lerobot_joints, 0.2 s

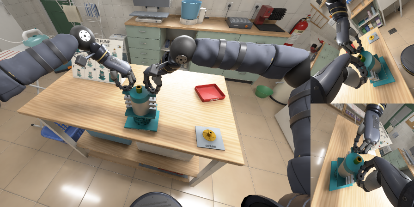R joints 100 37 -92 109 79 -60 35, 525 -43 240, 0 0 -100, 75 66 -1, 19, tips 16 29 124, 24 63 125, 6 63 125, -10 40 62, -21 40 56. L joints 91 34 -81 81 116 -74 -48, 555 78 240, -1 1 -100, 7 100 1, 18, tips 14 -30 124, 24 -64 125, 6 -63 125, -10 -40 62, -21 -40 56. Torso joints 756. Base. Head -6 48. Camera 129 -9 586, 67 -7 -74, -11 -99 0
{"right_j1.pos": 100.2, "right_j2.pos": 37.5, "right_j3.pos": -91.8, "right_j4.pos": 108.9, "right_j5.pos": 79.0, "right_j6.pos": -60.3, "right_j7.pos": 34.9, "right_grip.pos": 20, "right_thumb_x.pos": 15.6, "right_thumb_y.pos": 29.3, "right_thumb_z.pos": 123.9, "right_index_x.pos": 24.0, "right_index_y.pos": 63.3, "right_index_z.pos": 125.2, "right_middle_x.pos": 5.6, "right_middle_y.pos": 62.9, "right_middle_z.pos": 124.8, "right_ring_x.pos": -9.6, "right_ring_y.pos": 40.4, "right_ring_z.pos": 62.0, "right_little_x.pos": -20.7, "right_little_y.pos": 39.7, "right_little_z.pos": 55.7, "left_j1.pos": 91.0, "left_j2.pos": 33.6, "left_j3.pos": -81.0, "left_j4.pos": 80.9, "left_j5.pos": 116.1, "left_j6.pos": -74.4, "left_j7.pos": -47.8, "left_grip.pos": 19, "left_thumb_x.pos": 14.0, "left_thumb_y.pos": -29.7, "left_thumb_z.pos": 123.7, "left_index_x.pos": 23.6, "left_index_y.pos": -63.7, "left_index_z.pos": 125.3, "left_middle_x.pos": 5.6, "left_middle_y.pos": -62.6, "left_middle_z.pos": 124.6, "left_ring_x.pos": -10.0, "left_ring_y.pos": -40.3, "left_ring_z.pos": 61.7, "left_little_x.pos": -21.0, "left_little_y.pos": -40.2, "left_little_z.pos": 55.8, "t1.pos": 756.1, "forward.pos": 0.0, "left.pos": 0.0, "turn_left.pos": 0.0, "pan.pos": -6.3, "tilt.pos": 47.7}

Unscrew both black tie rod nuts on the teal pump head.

{"right_j1.pos": 96.7, "right_j2.pos": 38.1, "right_j3.pos": -87.8, "right_j4.pos": 102.1, "right_j5.pos": 95.7, "right_j6.pos": -58.0, "right_j7.pos": 1.6, "right_grip.pos": 4, "right_thumb_x.pos": 16.6, "right_thumb_y.pos": 48.9, "right_thumb_z.pos": 117.1, "right_index_x.pos": 22.0, "right_index_y.pos": 53.3, "right_index_z.pos": 121.2, "right_middle_x.pos": 5.5, "right_middle_y.pos": 53.2, "right_middle_z.pos": 121.1, "right_ring_x.pos": -9.6, "right_ring_y.pos": 40.4, "right_ring_z.pos": 59.0, "right_little_x.pos": -20.8, "right_little_y.pos": 39.5, "right_little_z.pos": 54.3, "left_j1.pos": 95.9, "left_j2.pos": 39.3, "left_j3.pos": -87.7, "left_j4.pos": 92.3, "left_j5.pos": 107.5, "left_j6.pos": -60.7, "left_j7.pos": -21.2, "left_grip.pos": 4, "left_thumb_x.pos": 18.4, "left_thumb_y.pos": -50.6, "left_thumb_z.pos": 116.7, "left_index_x.pos": 21.7, "left_index_y.pos": -51.5, "left_index_z.pos": 121.2, "left_middle_x.pos": 5.4, "left_middle_y.pos": -52.9, "left_middle_z.pos": 120.7, "left_ring_x.pos": -10.0, "left_ring_y.pos": -40.3, "left_ring_z.pos": 58.7, "left_little_x.pos": -21.0, "left_little_y.pos": -40.2, "left_little_z.pos": 54.3, "t1.pos": 753.4, "forward.pos": 0.0, "left.pos": 0.0, "turn_left.pos": 0.0, "pan.pos": -6.3, "tilt.pos": 47.6}
